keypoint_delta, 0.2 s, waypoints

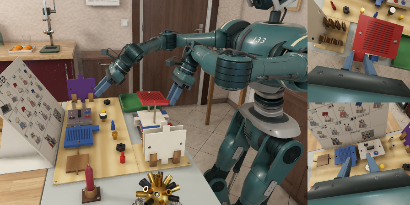R -212 370 913, -68 71 -17, -24 0 97, 44. L 77 388 881, -41 90 -13, -24 3 97, 29. Base. Camera 522, 1 41 91, 100 -2 0

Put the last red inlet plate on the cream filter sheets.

R500501501500497498500499498 L497539498510500474496503530 B499500500
